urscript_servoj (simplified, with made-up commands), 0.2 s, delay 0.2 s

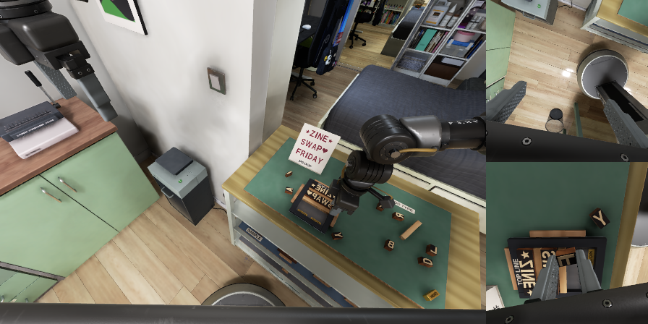R joints 94 44 -113 126 -72 -9 104, 406 -286 74, 0 0 -100, -91 41 0, 25. L joints 156 33 -125 115 -75 50 131, 410 271 449, 0 0 -100, -52 -86 0, 110. Torso joints 685. Camera 127 1 631, 64 1 -77, 1 -100 0
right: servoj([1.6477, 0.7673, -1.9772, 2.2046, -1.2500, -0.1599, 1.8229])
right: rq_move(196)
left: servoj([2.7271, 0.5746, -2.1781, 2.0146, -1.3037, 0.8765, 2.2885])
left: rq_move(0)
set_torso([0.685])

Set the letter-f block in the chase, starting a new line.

right: servoj([1.6116, 0.7235, -1.9661, 2.2037, -1.2485, -0.1818, 2.0830])
right: rq_move(222)
